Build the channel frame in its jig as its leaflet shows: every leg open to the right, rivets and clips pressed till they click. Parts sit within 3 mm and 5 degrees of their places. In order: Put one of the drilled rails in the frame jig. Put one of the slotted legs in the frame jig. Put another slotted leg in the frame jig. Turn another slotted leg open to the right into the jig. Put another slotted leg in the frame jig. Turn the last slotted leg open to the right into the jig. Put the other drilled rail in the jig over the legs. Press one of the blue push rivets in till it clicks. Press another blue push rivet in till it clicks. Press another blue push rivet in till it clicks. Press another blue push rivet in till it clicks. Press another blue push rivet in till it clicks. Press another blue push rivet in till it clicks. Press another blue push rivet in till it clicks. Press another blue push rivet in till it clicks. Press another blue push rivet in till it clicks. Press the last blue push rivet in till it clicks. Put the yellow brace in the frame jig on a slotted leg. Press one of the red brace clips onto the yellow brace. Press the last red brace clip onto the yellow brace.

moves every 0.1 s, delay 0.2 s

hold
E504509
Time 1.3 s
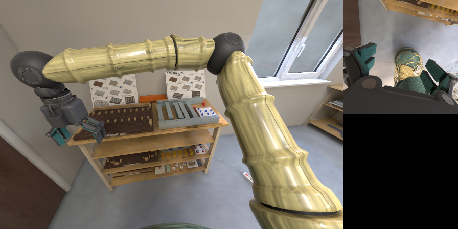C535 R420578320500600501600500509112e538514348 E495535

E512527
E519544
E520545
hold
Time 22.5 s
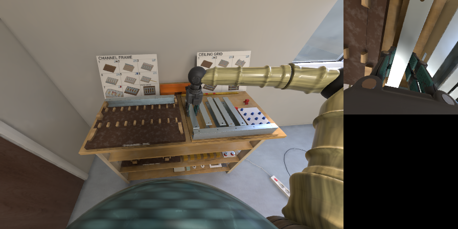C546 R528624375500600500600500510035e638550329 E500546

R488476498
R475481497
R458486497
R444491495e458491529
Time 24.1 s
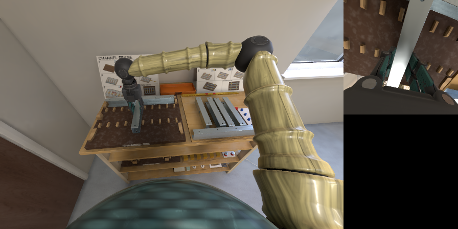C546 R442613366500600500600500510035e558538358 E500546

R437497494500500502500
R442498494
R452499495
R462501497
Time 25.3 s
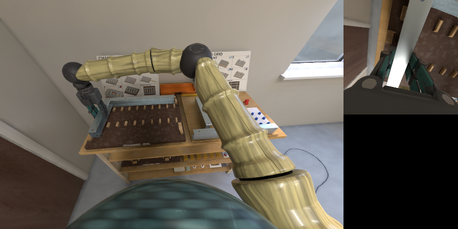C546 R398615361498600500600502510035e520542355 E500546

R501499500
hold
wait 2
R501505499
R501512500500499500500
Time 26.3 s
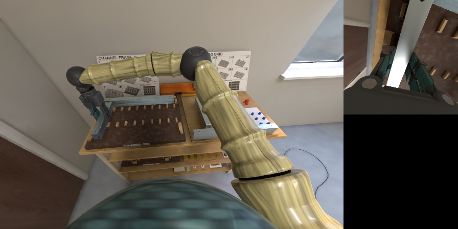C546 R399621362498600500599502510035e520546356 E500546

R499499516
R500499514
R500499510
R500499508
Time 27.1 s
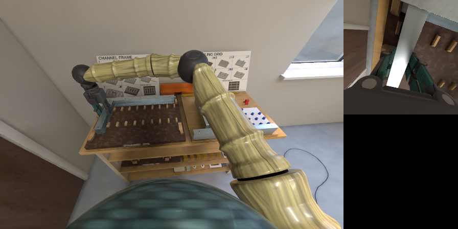C546 R398621370498600500599502510034e518548356 E500546

R501500500500500499516
hold
hold
R500499500
hold
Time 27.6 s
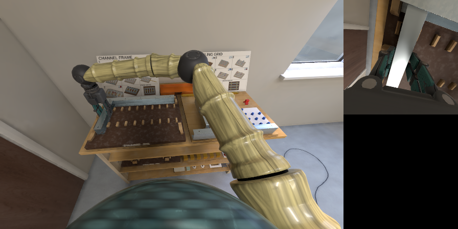C546 R398621370498600500599502510050e518548356 E500546

hold
R500494500
R500482500
R507476500
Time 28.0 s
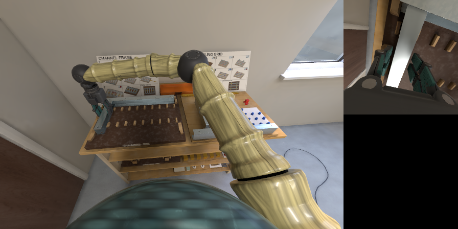C546 R398621370498600500599502510051e518547356 E500546

R519478500
R536484502
R552490504
R563494505
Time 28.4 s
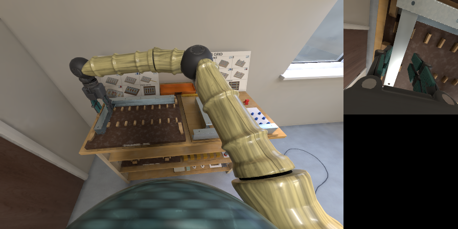C546 R404612371498600500599502510051e527542357 E500546

R568497504
R569499504500500499500
R568499504
R568499504
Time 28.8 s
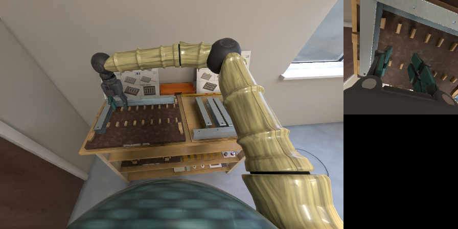C546 R431610373498600501599502510051e555539359 E500546

R568500505
R569500505
R568499504
R568499504
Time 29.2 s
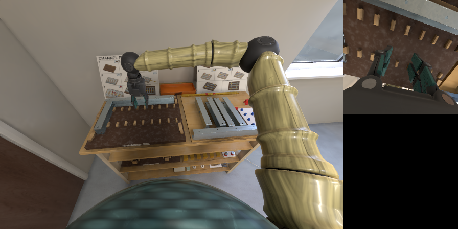C546 R461609375498600501599502510051e584538355 E500546

R568500504499500498500
R569500504
R568499505e558508472
R569499505e556512470
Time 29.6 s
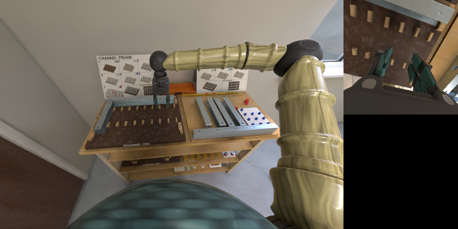C546 R491609377499600501599501510051e611539345 E500546

R569500504
R567500504
R563500504
R556501504
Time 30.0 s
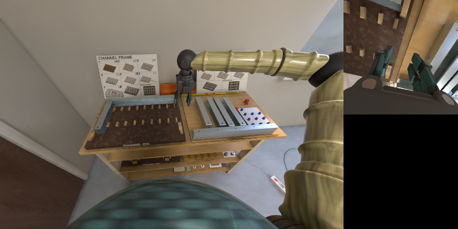C546 R521608379499600501599501510051e635544330 E500546

R547503503
R533506502
R517510501
R505510501
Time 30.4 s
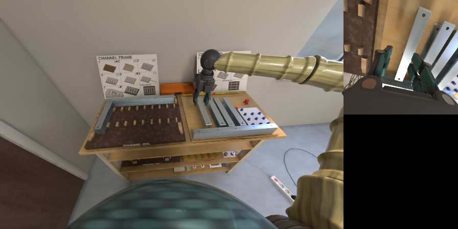C546 R544609381499600500599501510051e649547318 E500546

hold
hold
hold
hold
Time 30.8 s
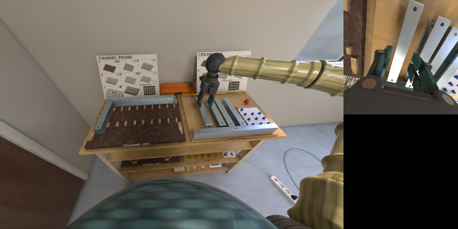C546 R546612381500600500599500510051e649548318 E500546

hold
R499500499
hold
R499500500
hold
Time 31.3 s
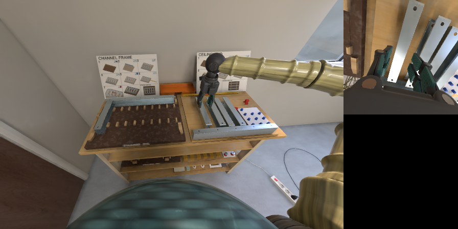C546 R546612381500600500599500510051e649548318 E500546

hold
R500507500e499505502
R499515500e500509503
R499521501e500510503
R500521501e499508503
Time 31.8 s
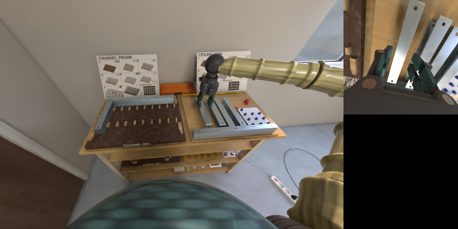C546 R546616381500600500599500510051e649550318 E500546

R500519500e500508502
R500514500e501507501
R500508500
hold
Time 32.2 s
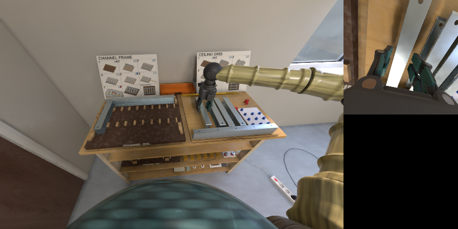C546 R546624381500600500599500510051e649553319 E500546

hold
R499499499500500499460
R499500500500500499460
R499500500500500500460
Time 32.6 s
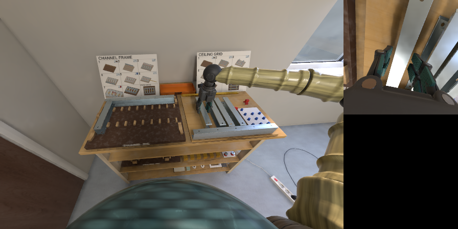C546 R546624381500600500599500510048e649554320 E500546

R500500500500500500465
hold
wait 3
R498487500
R494474499
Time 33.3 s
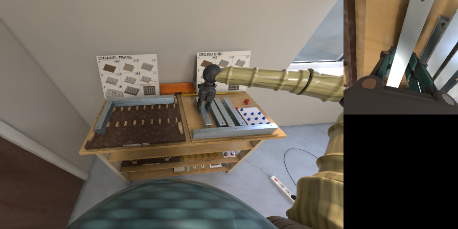C546 R546624381500600500599500510035e649554320 E500546

R481464497
R466463494
R451470493500500500500e470482524
R442480492500500501500e464486529
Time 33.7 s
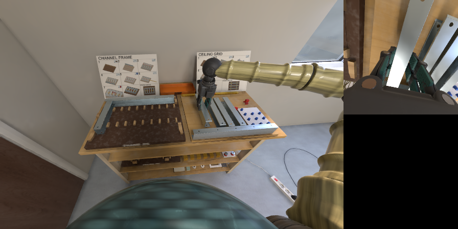C546 R541613381500600500600499510035e644546323 E500546

R438489491e459487531
R437493491
R437497491
R437498491
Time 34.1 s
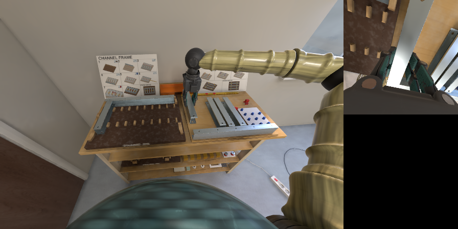C546 R516606377500600500600500510035e626540336 E500546

R437499491
R437499491501500502500e449497524
R437499491
R438499491
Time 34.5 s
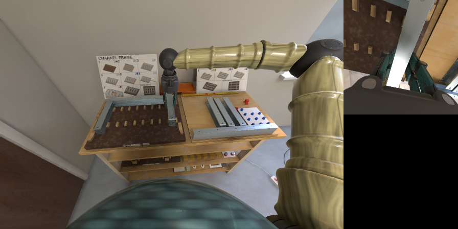C546 R488606373500600500600500510035e603536348 E500546

R437499491
R437499491
R437499491
R438500491500500502500
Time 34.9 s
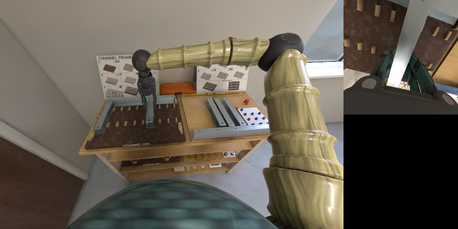C546 R461606369499600500600501510035e577534355 E500546

R442502491
R448505493
R458510495
R470515496
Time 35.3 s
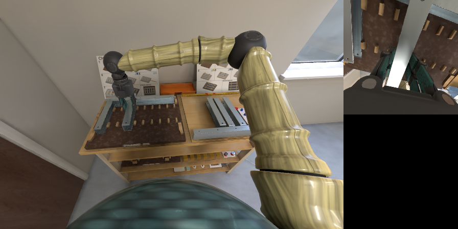C546 R435607364498600500600502510035e553535357 E500546

R484516498
R494514500
hold
R501501500
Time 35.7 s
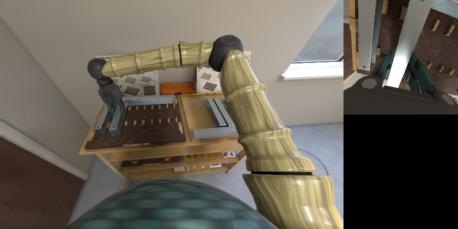C546 R423613363498600500599502510035e544539358 E500546

hold
R500499500
R500500501
R500506501500499500500
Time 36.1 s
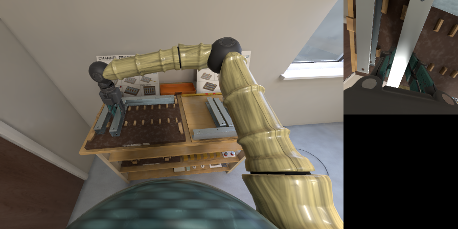C546 R423615363497600500599502510035e544539358 E500546

R501512501
R501513502
R500511504
R499506509499499500500
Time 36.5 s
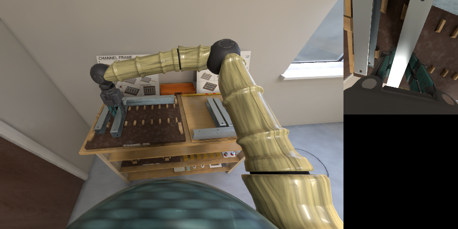C546 R423619363498600500599502511035e544541359 E500546

R498501515
R499499516
R499499513
R499499511
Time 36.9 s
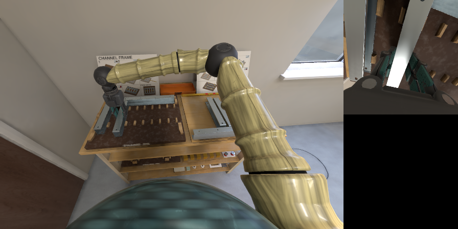C546 R423621368498600499599502511034e543544360 E500546

R499499509
hold
R500499501
hold
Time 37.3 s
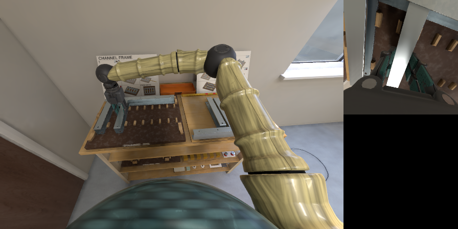C546 R422621373498600500599502511034e543544360 E500546

hold
R500500500500500500516
hold
hold
hold
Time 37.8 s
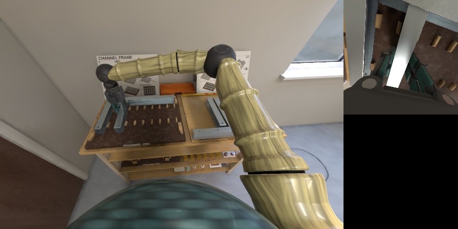C546 R422621373498600500599502511039e543544360 E500546

hold
hold
R500493500
R500482500
R507478500
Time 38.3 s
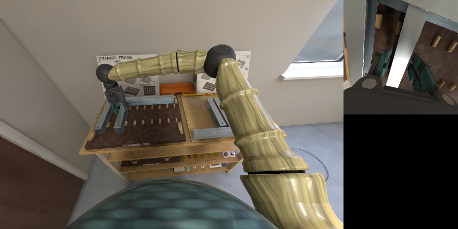C546 R422621373498600500599502511051e543544360 E500546

R518481500
R533487501
R549491501
R560494501500500499500
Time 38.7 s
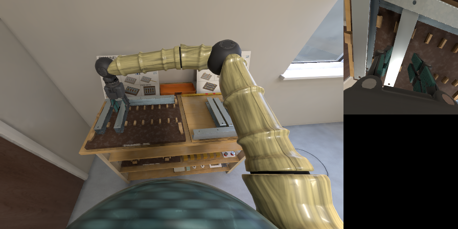C546 R428613373498600500599502511051e551539359 E500546

R565497501
R566499501
R566500501
R566499501e561504485
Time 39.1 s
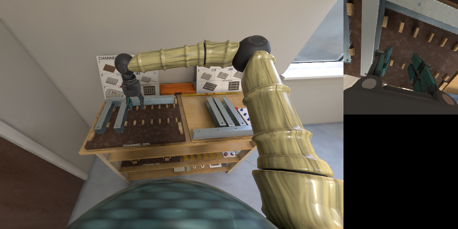C546 R454611374498600501599502511051e578537356 E500546

R566499501e560505482
R566499502e559504478
R566499502e556504475
R566499501e556506472
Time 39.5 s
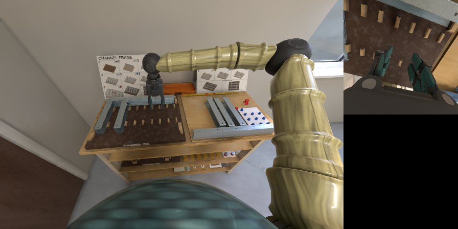C546 R483610374498600500599502511051e605539348 E500546

R566499501e554506469
R566499501500501498500e552508467
R566499502
R565499502
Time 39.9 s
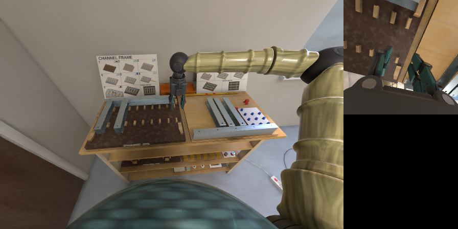C546 R512610375498600500599502511051e630542334 E500546

R566499501
R566499501
R566499501e539515459
R566499502e536515458
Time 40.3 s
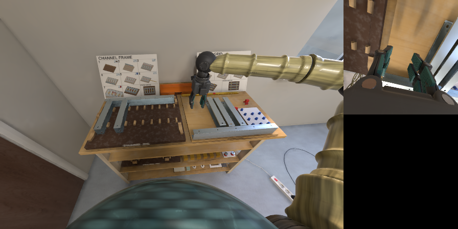C546 R541609376499600501600501510051e650546316 E500546

R566500502e532514458
R564499501e528515460
R560499501
R553501501
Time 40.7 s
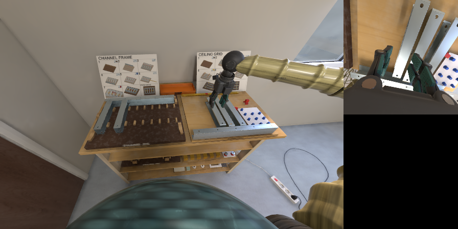C546 R570609377499600501600501510051e665553297 E500546

R544502502
R531505502
R515510501
R505510500
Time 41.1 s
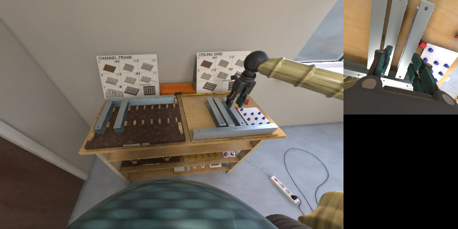C546 R591609377499600501600501510051e672557286 E500546

hold
R500500500500500499500
hold
hold
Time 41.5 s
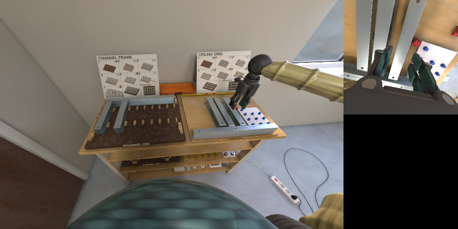C546 R594612377500600500600500510051e672558285 E500546

R499512500
R499524499
R499528499
R500524500500500499500
